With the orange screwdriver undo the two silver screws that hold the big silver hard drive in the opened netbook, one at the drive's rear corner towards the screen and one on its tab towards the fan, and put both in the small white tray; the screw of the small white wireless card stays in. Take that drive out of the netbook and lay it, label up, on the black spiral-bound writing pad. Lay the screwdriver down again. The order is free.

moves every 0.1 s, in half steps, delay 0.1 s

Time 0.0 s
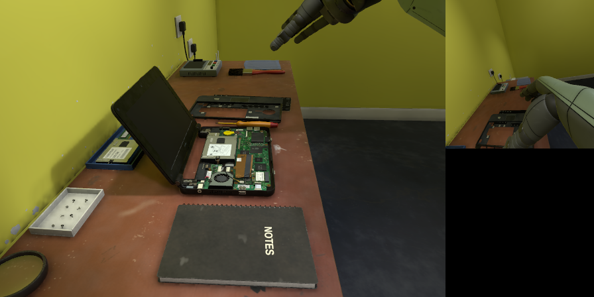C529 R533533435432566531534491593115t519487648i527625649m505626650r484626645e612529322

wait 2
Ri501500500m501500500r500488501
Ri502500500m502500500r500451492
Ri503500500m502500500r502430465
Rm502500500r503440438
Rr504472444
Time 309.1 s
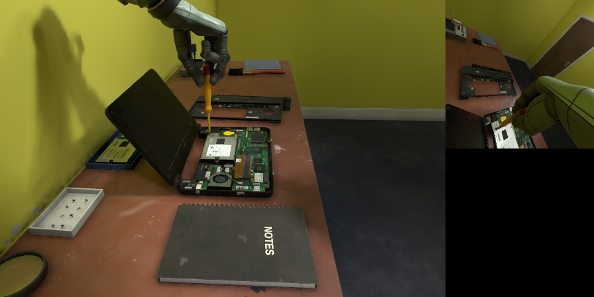C529 R488550416507600502581493558004t520545648i531566650m508570650r486552567e540487359

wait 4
R500500500
hold
hold
R500500500
hold
hold
hold
R500502500
R500506500
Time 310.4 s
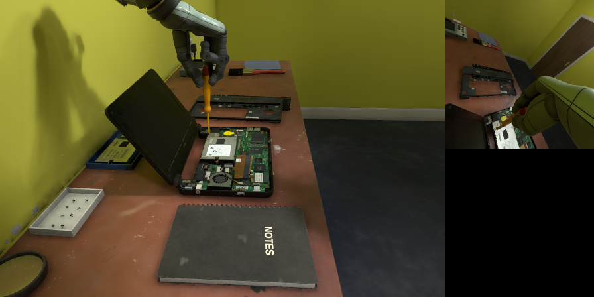C529 R488551416507600502581493558004t520545648i531566650m508570650r486552567e539486359

hold
Ri498493497m500492496
Rt502513496i498492497m500491496
Rt502515495m500490496
Rt502516494i498491496m500490495
hold
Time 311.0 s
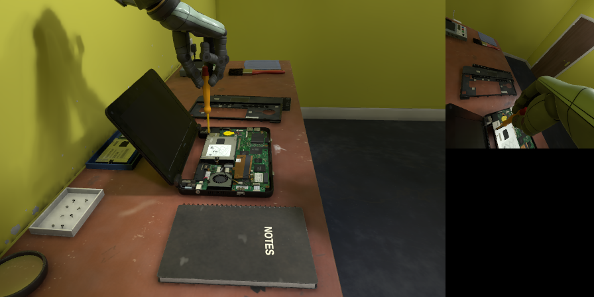C529 R487551417507600502581493558003t520545648i531566650m508569650r486552567e539486359

hold
R501504498501488502500
R501504498501474502500
R501504498500460500500
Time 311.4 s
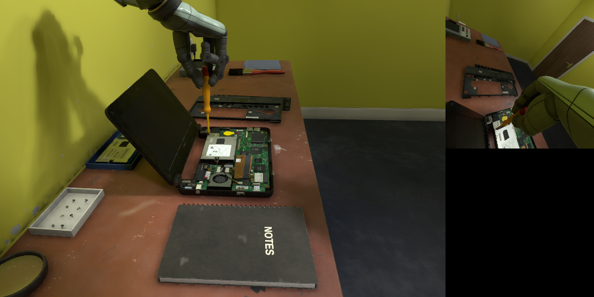C529 R488551416507600502578493563003t520545648i532565649m508570649r486552567e540488358

R501504498500448500500
R503504497500442500500
R503504497500442500500
R504502499500442500500
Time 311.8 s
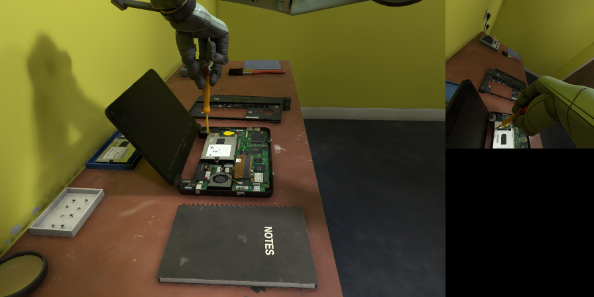C529 R488551416506600504548493587003t520545648i532565649m508569649r486552567e551498352

R504502499500442500500
R504502499501442502500
R504502499501442502500
R504502499500442500500
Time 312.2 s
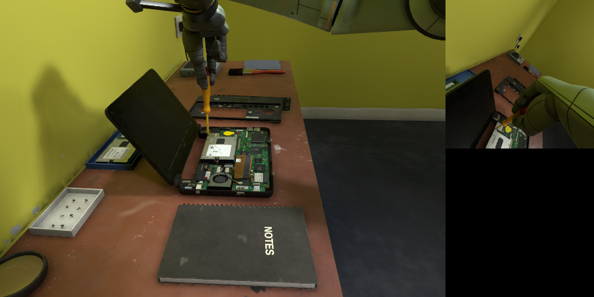C529 R488551416503600506506494600003t520545648i532565649m508569649r486552567e565507348

R504502499500444500500
R504502499501444502500
R504502501501442502500
R504502501501442502500
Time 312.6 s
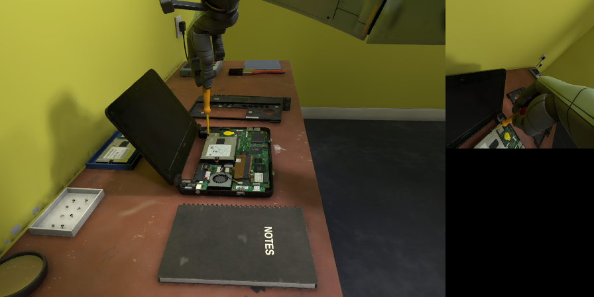C529 R489551416501600507464494593003t520545648i532565649m508569649r486552567e576512345

R504502501501442502500
R502502501500442500500
R502502501498442501500
R503502503498444501500
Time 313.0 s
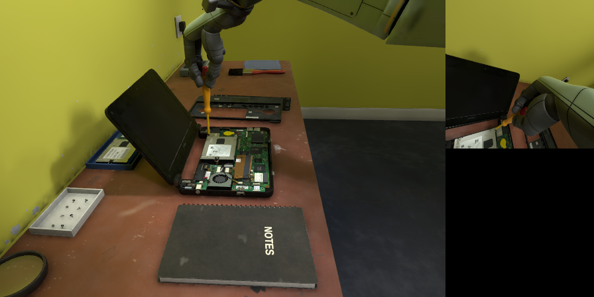C529 R489551416498600507428494569003t520545648i532565649m508569649r486552567e583514345

R503502503499444502500
R502502501499442502500
R503502503500442500500
R501502504500442500500
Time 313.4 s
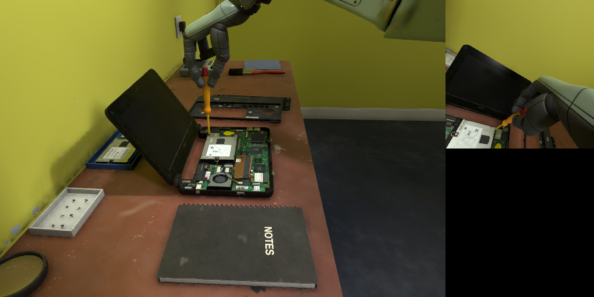C529 R489551417495600505405493532003t520545648i532565649m508569649r486552567e584513350

R501502504498444501500
R501502504498444501500
R501502502498442499500
R501500502498442499500
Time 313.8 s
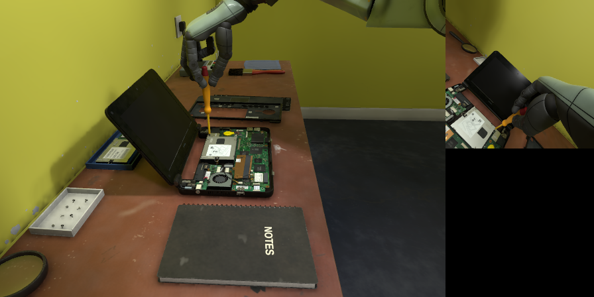C529 R489551417493600503401493489003t520545648i532565649m508569649r486552567e580510359

R499502502500442500500
R499502504500444500500
R501500502498444499500
R501500502498442499500
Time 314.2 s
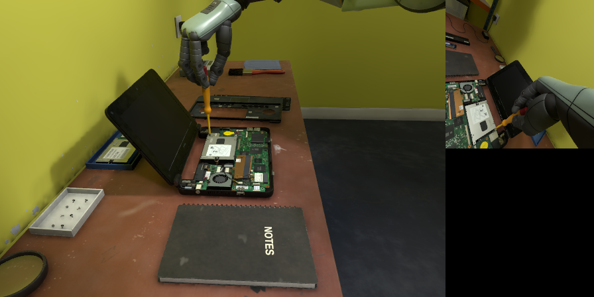C529 R489551417492600500415493448003t520545648i532565649m508569649r486552567e573503370

R499502502499442498500
R497500503499444498500
R499500502499446498500
R499498502500456500500
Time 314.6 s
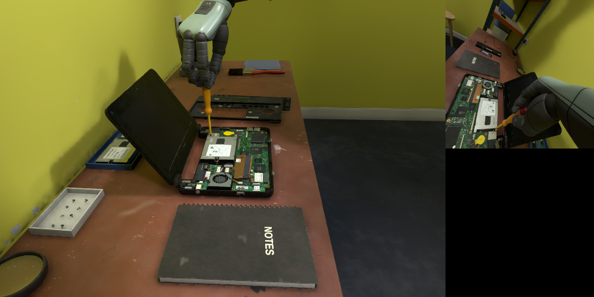C529 R489552418494600496445494417003t520545648i532565649m508569649r486552567e562491382

R498498501500468500500
R500498500500484500500
Rt503515495i497491497
hold
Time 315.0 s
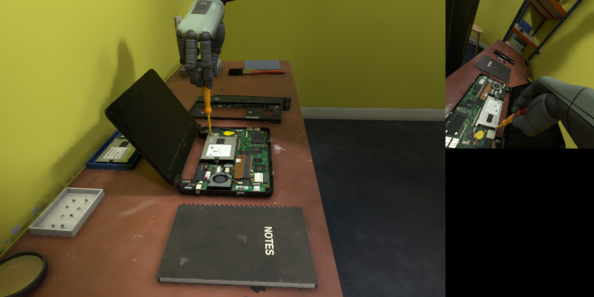C529 R489551418494600495463493407003t520545648i532565649m508569649r486552567e555482388

hold
R500496500t502511496i497493497m500491496
R500494500t502510497i497494498m500492497
hold
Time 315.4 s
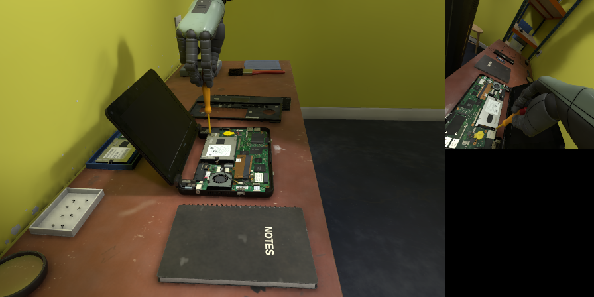C529 R489551418495600495463493408004t521545648i531566650m508569649r486552567e555482388

hold
hold
R500496500
R500494500
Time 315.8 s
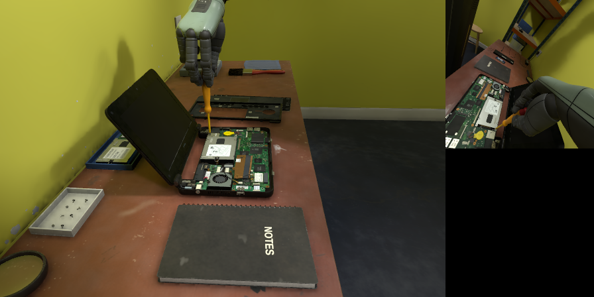C529 R489551418495600495462493408004t521545648i531566650m508569650r486552567e555482388

R500494500500506500500
R500494500500514500500
R502494499500524500500
R504496499500536500500
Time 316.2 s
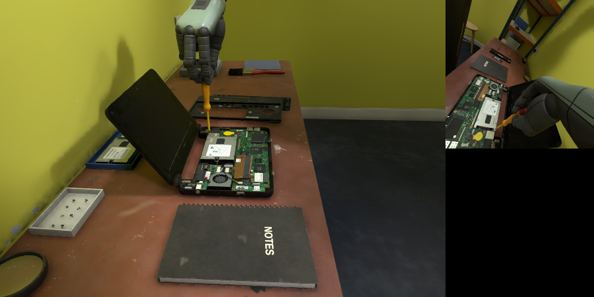C529 R489549418494600496456494411004t521545648i531566650m508569650r486552567e556484386

R504500499500548500500t502511496
R501500498500554500500t502513496i498492497m499491496
R501500498500556500500t502515495m499490495
R501500498501558502500t502516494i498491496
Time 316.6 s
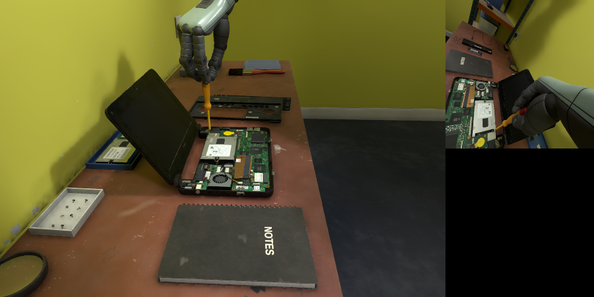C529 R489549418494600498426494433004t521545648i531566650m508569650r486552567e565495379

R501502498501558502500m500489494
R501502498501558502500m500489495
R501500498500558500500
R501500496502556499500t502515495m500490496
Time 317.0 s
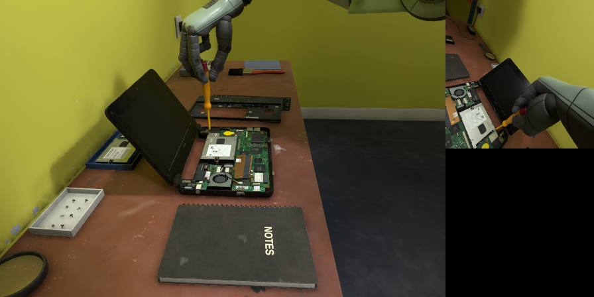C529 R489549418493600501404493472003t521545648i531566649m508569649r486552567e575505367

R499500496502556501500
R499502496502558501500
R499502496500558500500
R499500498500556500500
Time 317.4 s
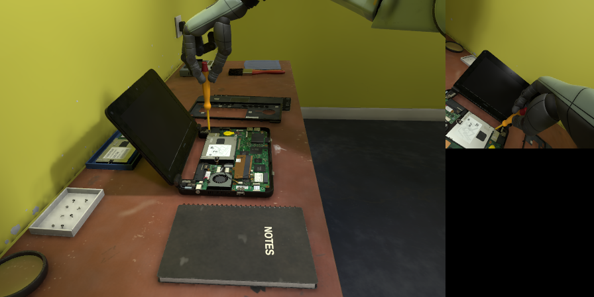C529 R489549417494600504401493515003t521545648i531566649m508568650r486552567e581511356

R499500498502556499500
R499500498502558499500
R499502496502558499500
R497502497502558499500
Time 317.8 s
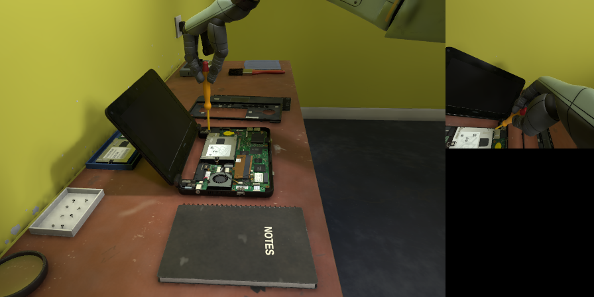C529 R489549417496600506417493556003t521545648i531566649m508568650r486552567e584514348

R498500499501558498500
R498500499499558498500
R498502499499558498500
R498502499501558498500
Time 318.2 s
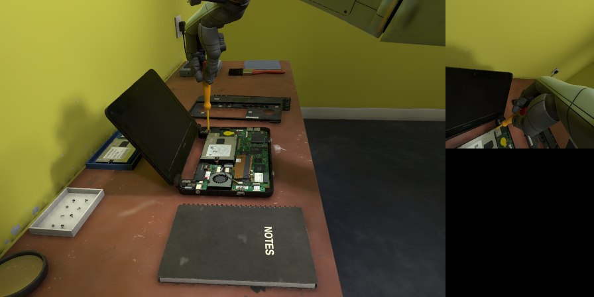C529 R489549416499600507450493586003t521545648i531566649m508568650r486552567e581513345

R496500499501558498500
R498500499499558498500
R498500499499558498500
R496500499499558498500t501515495m500490495
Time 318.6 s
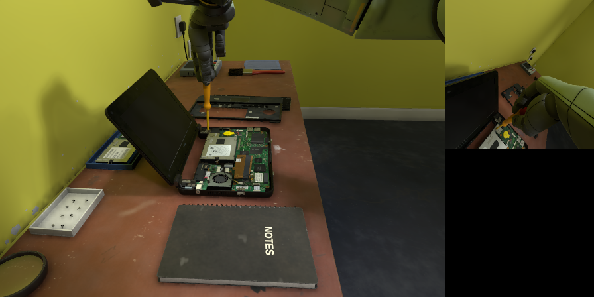C529 R489549416502600507492493599003t521545648i531566649m508568650r486552567e573511346

R496500501499556498500
R498500501499556498500
R498500501499558498500
R498498501499558498500
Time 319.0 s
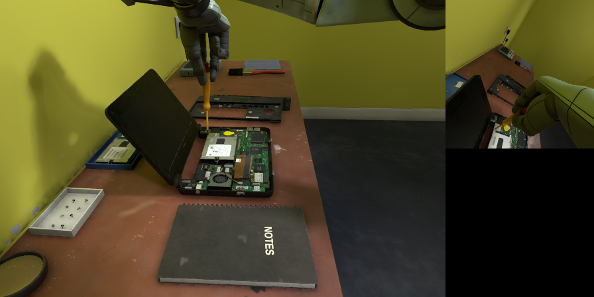C529 R488549416504600506535493594003t521545648i531566649m508568650r486552567e560504349

R498498501498558499500
R496500501498556499500
R498500501498550499500
R500500500498542499500
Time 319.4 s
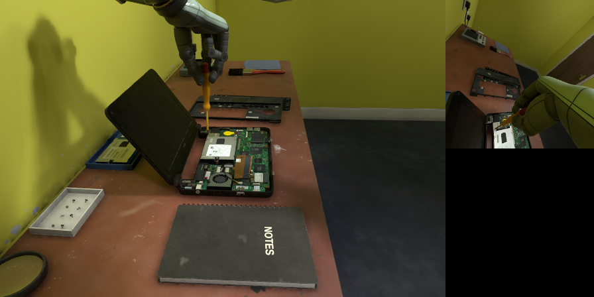C529 R488549416506600503571493570003t521545648i531566649m508568650r486552567e546494355

R501500502499530498500
R501500502500518500500
R500502500498508501500
hold
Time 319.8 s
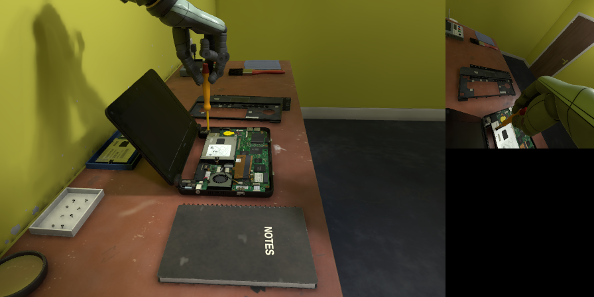C529 R488550417507600501583493555003t521545648i531566649m508568650r486552567e539486360

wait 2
R502502499
R502506499
Rt500516495
hold
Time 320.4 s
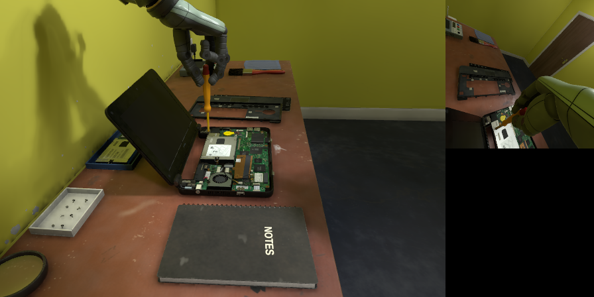C529 R488550416507600501584494555003t521545648i531566649m508568650r486552567e538485360

hold
hold
hold
R501500498
hold
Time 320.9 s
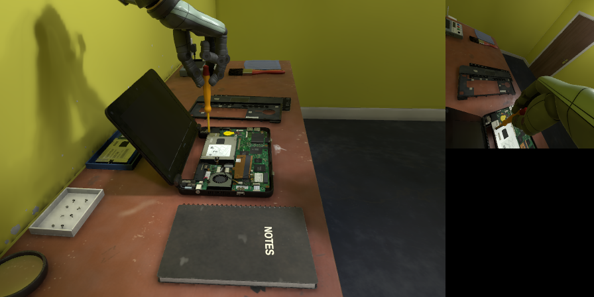C529 R488551416507600501583494555003t520545648i531566649m508569650r486552567e538485360

R499500498
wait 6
R500498500
hold
hold
hold
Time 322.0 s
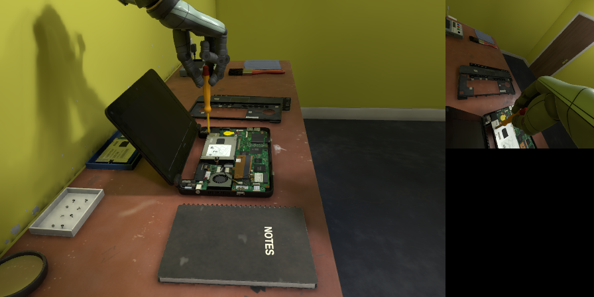C529 R488550416507600501583494555003t520545648i531566649m508569650r486552567e538485360

hold
hold
R502500501
hold
hold
R500500500
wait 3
R499500498
hold
